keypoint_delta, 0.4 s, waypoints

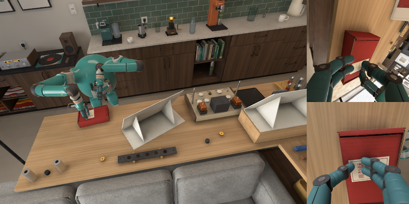R -548 907 860, 5 100 0, -24 1 97, 13, tips 0 -15 145, 12 14 146, -12 15 147. L -469 866 1000, -5 73 -68, 39 -61 -69, 14, tips 0 16 146, 12 -15 147, -12 -15 147. Base. Camera 1854, -5 68 73, 100 7 0

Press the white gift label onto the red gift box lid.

R464463512519498479511500516t500490500i500509500m500508499 L528458489494510505483521534t500508500i500492500m500492500 B500500500
